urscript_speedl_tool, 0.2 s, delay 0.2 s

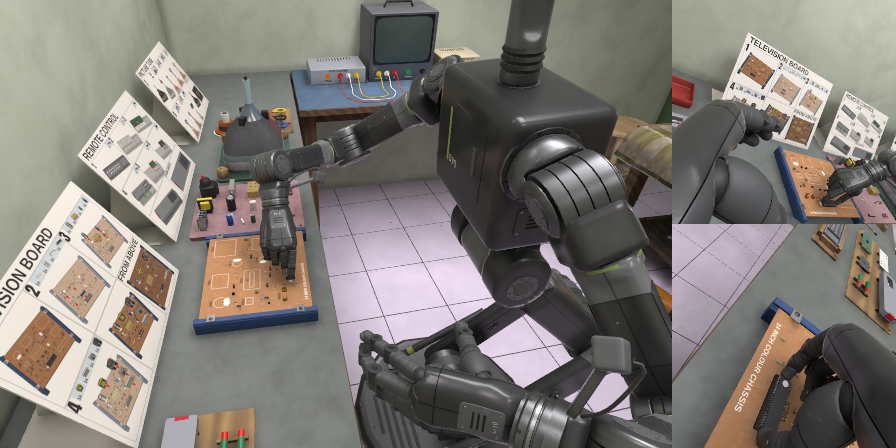R -108 648 718, 2 100 1, 16 0 -99, 31, tips 15 15 124, 15 78 125, 6 44 69, -9 40 61, -21 40 55. L 91 404 323, -23 27 94, 97 7 22, 96, tips 15 12 123, 21 -106 124, 4 -106 125, -13 -107 122, -28 -104 102. Base. Camera 685, 0 60 80, 100 1 0

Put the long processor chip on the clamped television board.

speedl(in_tool([0.000, 0.000, 0.000, 0.00, 0.00, 0.00]), a=5) # right
rq_move(163) # right
set_thumb([0.001, -0.011, 0.000]) # right
set_index([0.000, 0.015, 0.000]) # right
set_middle([0.000, 0.000, 0.000]) # right
set_ring([0.000, 0.000, 0.000]) # right
set_little([0.000, 0.000, 0.000]) # right
speedl(in_tool([0.000, 0.000, 0.000, 0.00, 0.00, 0.00]), a=5) # left
rq_move(0) # left
set_thumb([0.000, 0.000, 0.000]) # left
set_index([0.000, 0.000, 0.000]) # left
set_middle([0.000, 0.000, 0.000]) # left
set_ring([0.000, 0.000, 0.000]) # left
set_little([0.000, 0.000, 0.000]) # left
set_base([0.000, 0.000, 0.00])
